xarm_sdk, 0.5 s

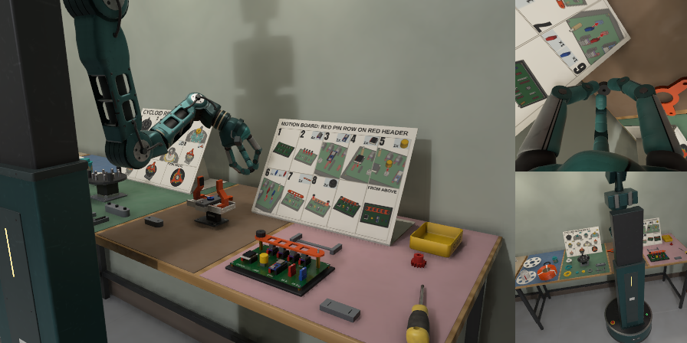R 481 -123 130, 38 -25 -89, -15 94 -32, 16, tips 0 -13 152, 18 10 153, -13 8 152. Base. Camera -536 -793 414, 82 52 -24, 53 -85 -2
arm.set_servo_cartesian([481.3, -123.3, 129.9, -160.1, 18.8, -164.4])
arm.set_gripper_position(91)
arm.move_thumb(0.0, -12.6, 152.2)
arm.move_index(17.8, 10.3, 153.1)
arm.move_middle(-13.3, 7.7, 152.2)
base.move(0.0, 0.0, 0.0)

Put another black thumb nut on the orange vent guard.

arm.set_servo_cartesian([435.3, -176.7, 132.9, -173.4, 29.2, -205.1])
arm.set_gripper_position(7)
arm.move_thumb(0.0, -1.6, 146.8)
arm.move_index(1.2, 0.5, 144.4)
arm.move_middle(0.9, 0.1, 144.0)
